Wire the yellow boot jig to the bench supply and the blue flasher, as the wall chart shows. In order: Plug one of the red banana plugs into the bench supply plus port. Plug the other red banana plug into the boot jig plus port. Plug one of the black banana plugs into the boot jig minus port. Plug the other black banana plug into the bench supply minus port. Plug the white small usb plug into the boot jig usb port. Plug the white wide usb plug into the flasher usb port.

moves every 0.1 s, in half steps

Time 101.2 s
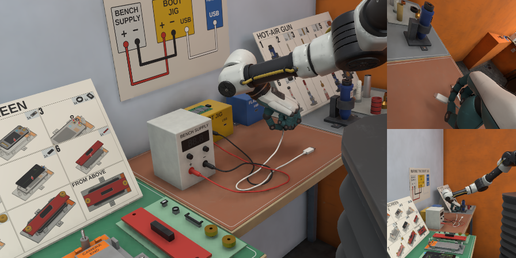C525 R547622501502599511598500480000t518539606i520553609m507545563r490543556l478542551e571551441

hold
R488484502500486500500
R475472508500470498500
R465470511500464498500
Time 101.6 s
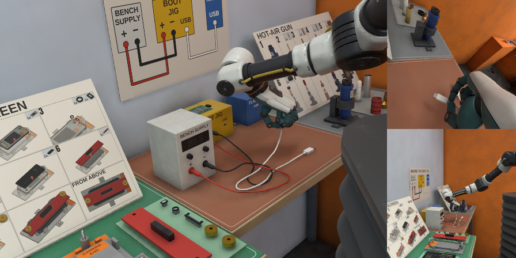C525 R544620502501599510599500490000t518539606i521553609m507545563r490543556l478542551e571550441

R462476514500462498500
R458482514500462500500
R458488516500462500500
R458494516502462498500
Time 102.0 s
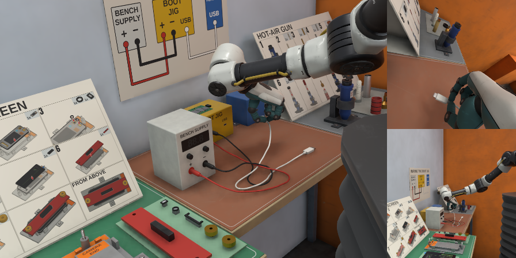C525 R537617505500600510599499513000t518539606i521553609m507545563r490543556l478542551e567552440

R458500516502462498500t501507496i500492495
R458506516502462500500t501509495i500491494
R460508518500460500500t501510494i500490493
R464514519502462498500t502512493i502488492
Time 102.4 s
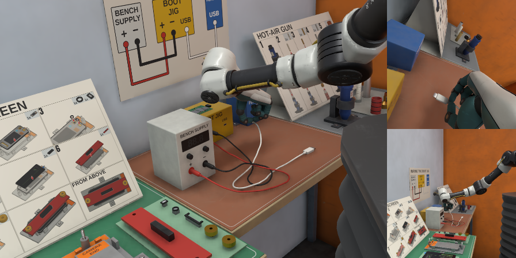C525 R528618509498600510592498540000t517538606i519553609m507545563r490543556l478542551e562556437

R468516519502464498500t502513492i502487491
R479510511502476500500t502514491i500486490
hold
R502498498t503513492i503487491
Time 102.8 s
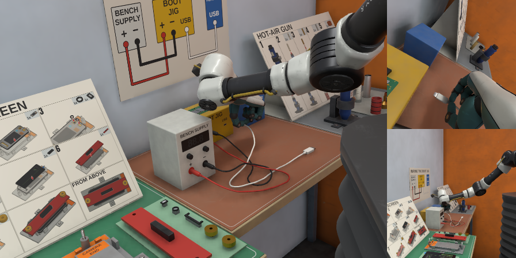C525 R522621513497600509581497558000t517538606i519554609m507545563r490543556l478542551e559557435

Rt502509495i501491494
Rt502507496i501493495
hold
hold
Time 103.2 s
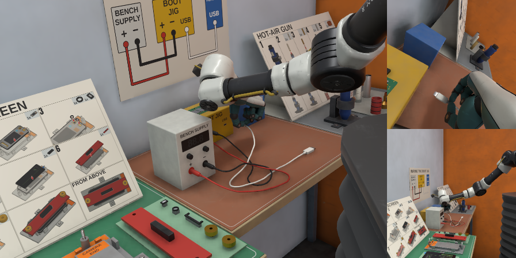C525 R523621513497599510581497558000t517538606i519553609m507545563r490543556l478542551e559557434

B500500501
B499499502
R503494495 B498498502
R505496495500502500500 B497497503
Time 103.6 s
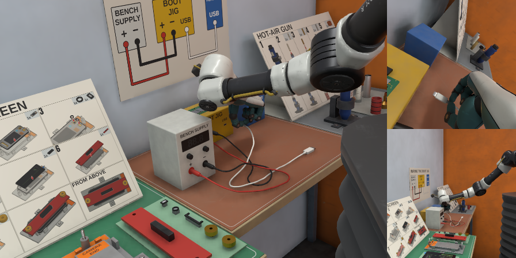C525 R522621513497599510581497558000t518538606i519553608m507545563r490543556l478542551e559557435

R507496495 B497497504
R507496493500502502500 B496496506
R507494491500504500500 B495495507
R509496493500504500500 B495494507
